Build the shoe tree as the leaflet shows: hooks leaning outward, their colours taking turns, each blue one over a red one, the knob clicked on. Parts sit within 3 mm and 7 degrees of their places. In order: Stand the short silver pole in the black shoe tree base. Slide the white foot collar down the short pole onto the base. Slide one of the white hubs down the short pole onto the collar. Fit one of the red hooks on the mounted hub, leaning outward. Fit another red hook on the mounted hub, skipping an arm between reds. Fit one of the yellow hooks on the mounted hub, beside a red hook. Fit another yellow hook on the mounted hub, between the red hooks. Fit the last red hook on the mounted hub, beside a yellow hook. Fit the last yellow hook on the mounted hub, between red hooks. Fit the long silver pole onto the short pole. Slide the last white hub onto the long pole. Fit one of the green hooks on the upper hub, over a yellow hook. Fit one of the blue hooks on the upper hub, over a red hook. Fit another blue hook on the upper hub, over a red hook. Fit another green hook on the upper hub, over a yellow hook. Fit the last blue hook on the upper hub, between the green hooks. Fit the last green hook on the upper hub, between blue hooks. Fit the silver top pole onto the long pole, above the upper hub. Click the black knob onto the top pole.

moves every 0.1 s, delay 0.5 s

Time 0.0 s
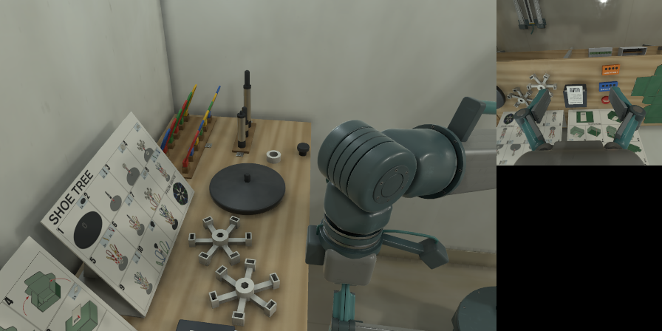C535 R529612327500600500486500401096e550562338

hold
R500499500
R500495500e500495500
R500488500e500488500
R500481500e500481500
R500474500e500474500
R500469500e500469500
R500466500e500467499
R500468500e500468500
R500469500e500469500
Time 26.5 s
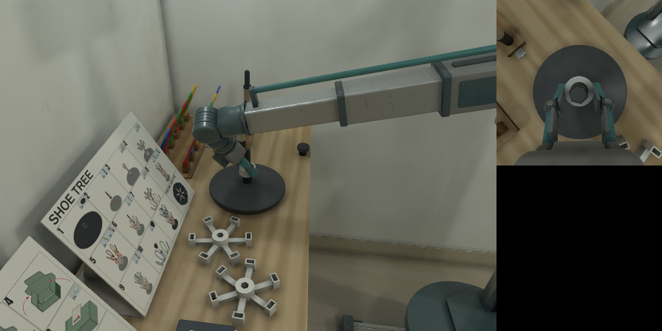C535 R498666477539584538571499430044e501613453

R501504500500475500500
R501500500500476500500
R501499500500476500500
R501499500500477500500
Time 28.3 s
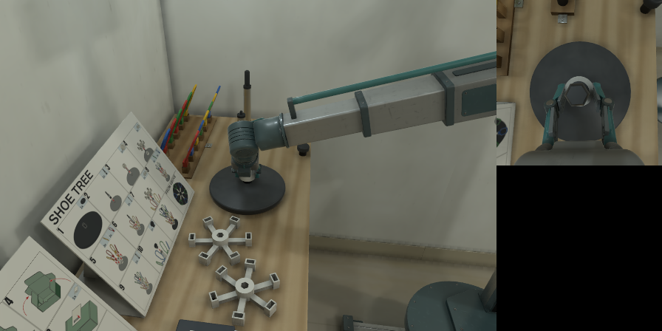C535 R499670477504584555600500493044e521616444

hold
hold
R501502500500501500520
hold
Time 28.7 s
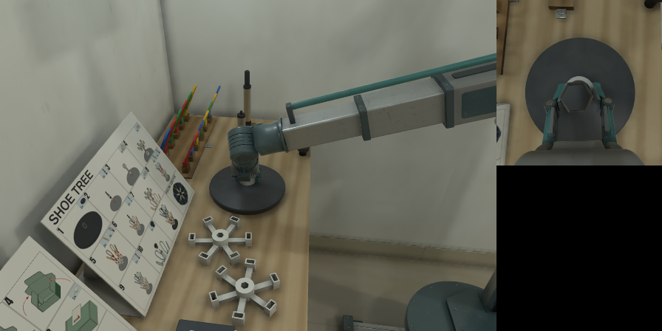C535 R499673477504584555600500493044e520618444

hold
hold
hold
hold
R499498499
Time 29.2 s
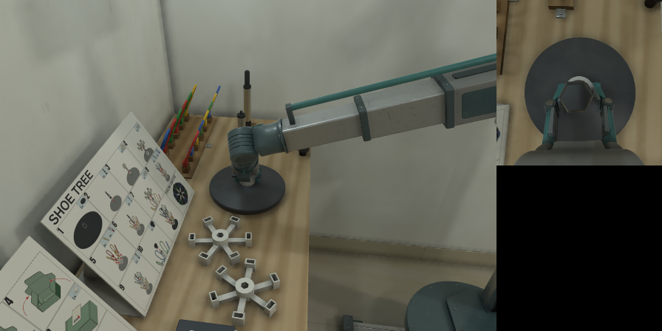C535 R499674477505584555600499492055e520619444

R499495497
R499489492
R499481487
R498477480
R495479474499500500500
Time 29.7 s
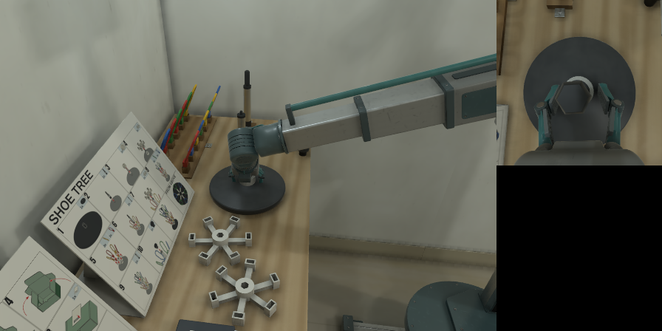C535 R499674477505584555600500492064e520619444

R490486461495499500500
R483492444487498500500
R477498430478497500500
R474502423470496501500
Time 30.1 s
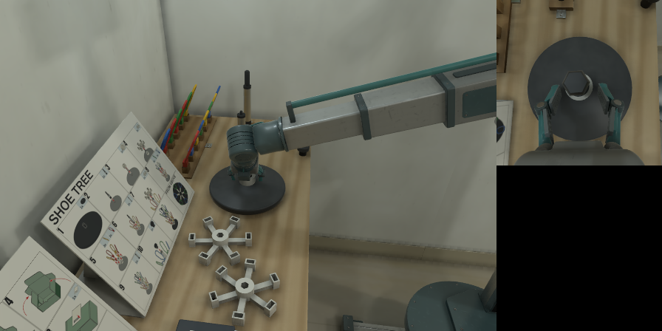C535 R499669473505584555600500492064e520614441

R472506422467495501500
R472510423467495501500
R474512432472496501500
R479514446479497501500
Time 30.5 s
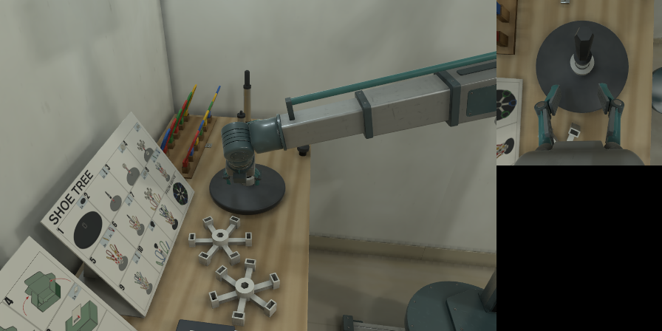C535 R494665457504589545600499494064e516608432

R487515465486498501500
R493515482
R498512493
hold
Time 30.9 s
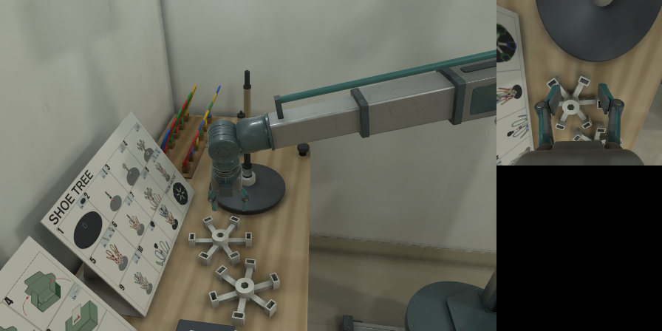C535 R485668432501599512600499500064e509606427

R500503500
hold
hold
R499503501
